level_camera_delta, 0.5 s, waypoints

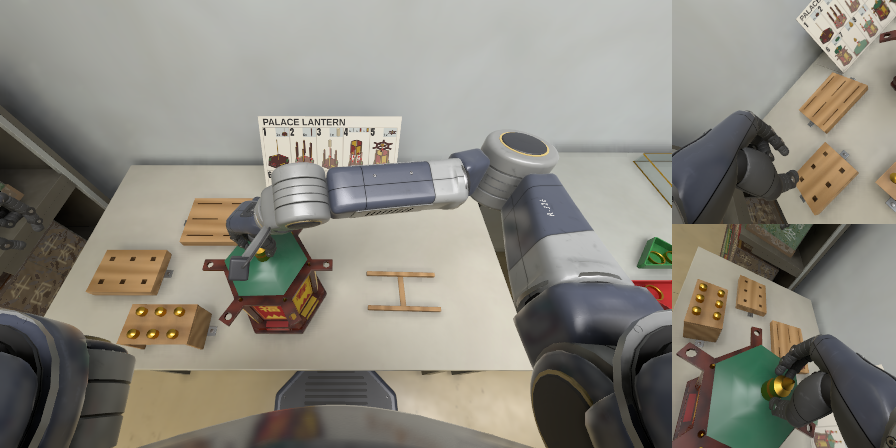R -148 460 239, 0 100 0, -88 0 47, 28, tips 14 25 124, 24 68 125, 6 68 125, -10 43 56, -22 42 51. L -559 415 242, -1 100 0, -26 0 -96, 11, tips 15 -28 125, 15 -66 126, 6 -43 74, -10 -40 66, -21 -39 60. Base. Head 0 57. Camera 749, 0 84 54, 100 0 0

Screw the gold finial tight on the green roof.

R501499501500406501502t501499500i500501500m501501500r500498509l501497506 L500500500500500500499t500500500i500500500m500500500r500500500l500500500 B500500500 E501499
